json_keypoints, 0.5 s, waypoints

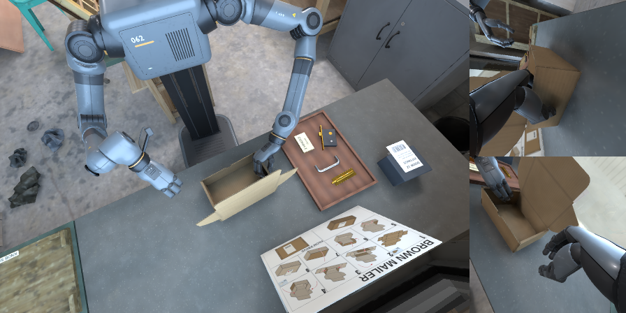R 492 -123 968, 0 -1 -100, 82 57 0, 23, tips 17 27 123, 25 67 125, 6 67 125, -14 67 121. L 526 210 845, 64 -5 -76, -5 99 -11, 6, tips 17 -31 123, 24 -54 125, 6 -54 123, -13 -53 122. Base. Camera 770 68 1690, -38 5 -92, 30 95 -7
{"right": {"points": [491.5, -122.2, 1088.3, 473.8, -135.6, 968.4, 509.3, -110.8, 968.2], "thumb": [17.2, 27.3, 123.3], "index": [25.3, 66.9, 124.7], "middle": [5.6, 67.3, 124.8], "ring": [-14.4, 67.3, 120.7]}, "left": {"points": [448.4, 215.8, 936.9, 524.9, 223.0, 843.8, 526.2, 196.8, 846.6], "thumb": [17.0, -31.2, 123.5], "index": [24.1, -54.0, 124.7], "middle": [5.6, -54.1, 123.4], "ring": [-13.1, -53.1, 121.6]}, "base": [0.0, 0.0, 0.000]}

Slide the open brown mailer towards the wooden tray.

{"right": {"points": [492.2, -122.9, 1087.3, 474.3, -136.5, 967.4, 510.2, -111.4, 967.2], "thumb": [17.3, 26.9, 123.4], "index": [25.1, 67.1, 124.7], "middle": [5.6, 67.5, 124.8], "ring": [-14.9, 68.2, 120.8]}, "left": {"points": [447.7, 214.8, 936.8, 524.1, 231.6, 842.9, 526.5, 186.3, 847.9], "thumb": [17.1, -22.4, 123.5], "index": [25.3, -68.1, 124.8], "middle": [5.6, -66.3, 124.3], "ring": [-14.2, -65.7, 121.6]}}
